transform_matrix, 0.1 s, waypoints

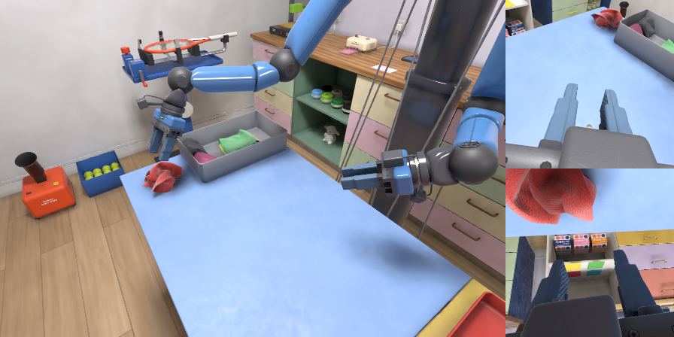R 714 -333 141, 54 11 -84, -20 98 0, 50. L 419 120 203, 57 -73 -38, -79 -62 0, 27. Base. Camera 850 402 607, -42 -66 -62, -83 56 -3
right matrix: -0.819 -0.205 0.536 0.714 -0.171 0.979 0.112 -0.333 -0.547 0.000 -0.837 0.141; gripper: 0.050
left matrix: 0.233 -0.787 0.571 0.419 -0.294 -0.616 -0.730 0.120 0.927 0.002 -0.375 0.203; gripper: 0.027
base: 0.000 0.000 0.000

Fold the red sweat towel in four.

right matrix: -0.819 -0.204 0.536 0.714 -0.171 0.979 0.112 -0.333 -0.548 0.000 -0.836 0.127
left matrix: 0.247 -0.785 0.569 0.419 -0.288 -0.619 -0.730 0.120 0.925 0.016 -0.379 0.189
base: 0.001 0.000 -0.001
